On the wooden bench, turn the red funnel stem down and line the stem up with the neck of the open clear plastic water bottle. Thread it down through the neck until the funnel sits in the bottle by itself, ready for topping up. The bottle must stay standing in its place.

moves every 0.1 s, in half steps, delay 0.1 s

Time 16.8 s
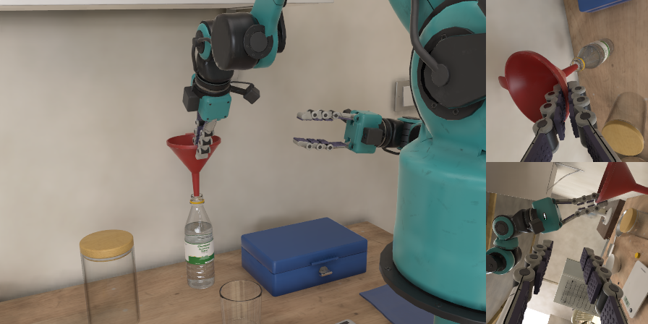C515 R531555502408487463485599501039e608490467 L478563501479585549538553424004e526447399

L501510498
hold
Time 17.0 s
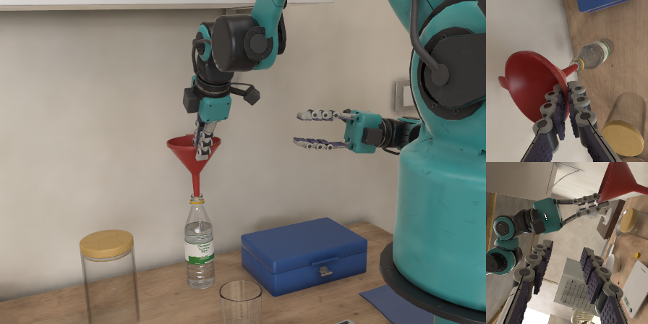C515 R531555502408487463485599501039e608490467 L478564501479585549538553424004e526447399

hold
hold
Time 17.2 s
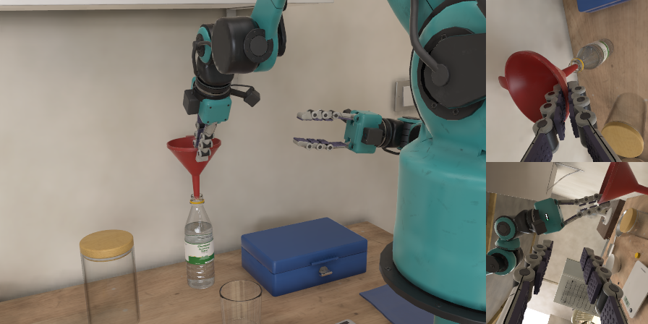C515 R531555502408487463485599501039e608490467 L478565501479585549538553424004e526448400

hold
L499518498
L499536498
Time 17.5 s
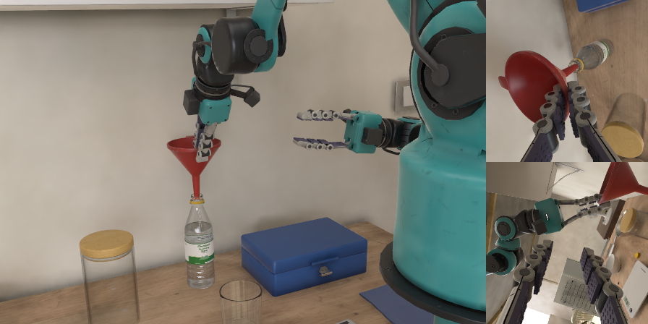C515 R531555502408487463485599501039e608490467 L478565501479585549538553424004e526448400

L499550498
L501554498
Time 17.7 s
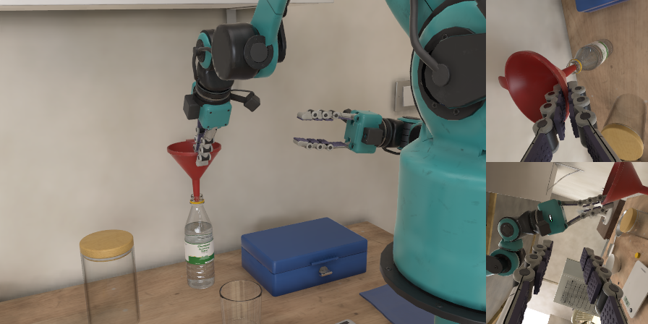C515 R531555502408487463485599502039e608490467 L478568501479584549538553424004e525449401

L501546498
L501536498
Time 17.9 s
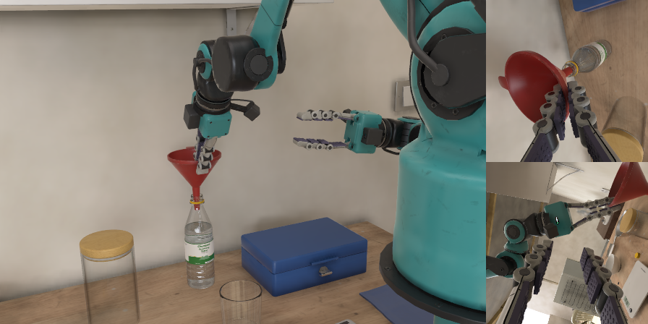C515 R531555502408487463485599501039e608490467 L478572501479584549538554424004e524452403

L501522498
L501512498
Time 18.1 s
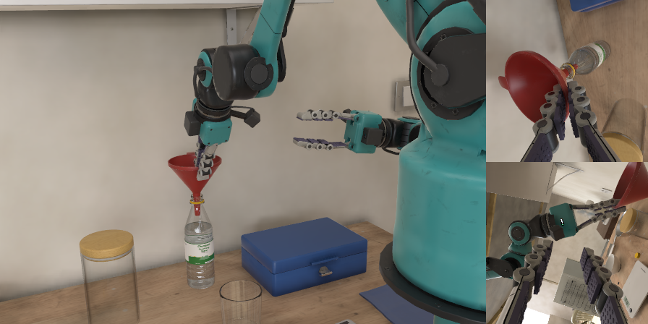C515 R531555502408487463485599501039e608490467 L478575501479584549538553424004e523454405

hold
hold
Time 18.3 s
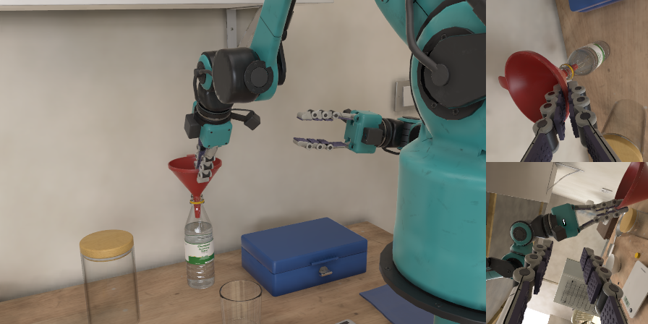C515 R531555502408487463485599501039e608490467 L478576501479585549538553424004e523454405

hold
L501500498502500499524
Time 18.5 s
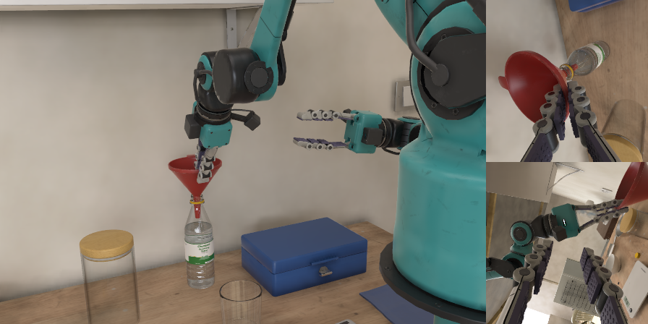C515 R531555502408487463485599501039e608490467 L478576501479585549538553424004e523454405

hold
hold
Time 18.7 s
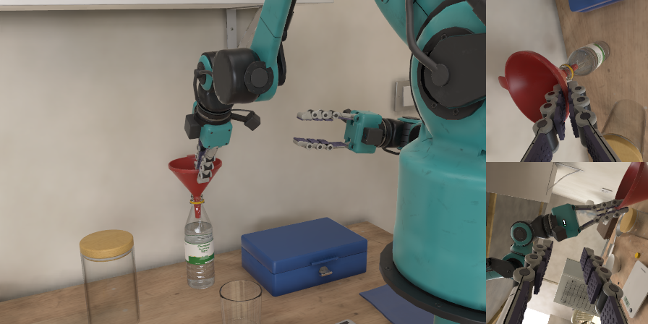C515 R531555502408487463485599501039e608490467 L478576501479584550538554425004e523454405

hold
hold
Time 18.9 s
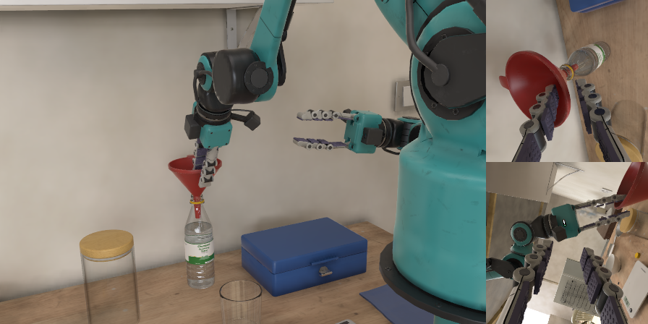C515 R531555502408487463485599501039e608490467 L478576501479584550538554425030e523454405

hold
L501496496
L507472481
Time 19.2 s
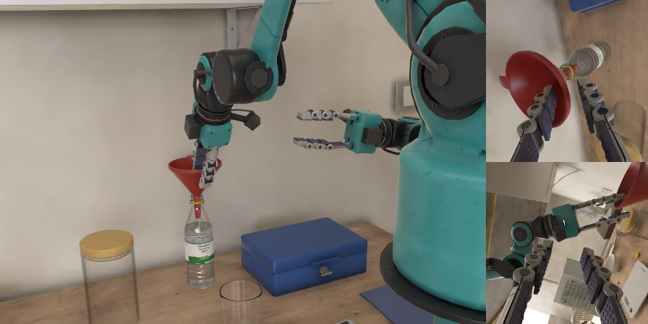C515 R531555502408487463485599501039e608490467 L478576501479584550538554425030e523454405

L515442463500500500520
L523416446
